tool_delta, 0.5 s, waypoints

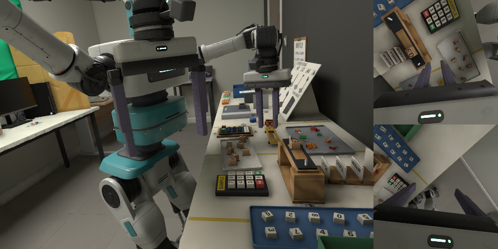R -49 137 390, 0 100 0, -88 0 -47, 128. L 233 238 703, 1 100 -1, -87 1 50, 32. Base. Camera 378, -3 29 96, 99 12 0

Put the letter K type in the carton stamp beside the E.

R500500500500500500500 L427609531499500549500 B500500500
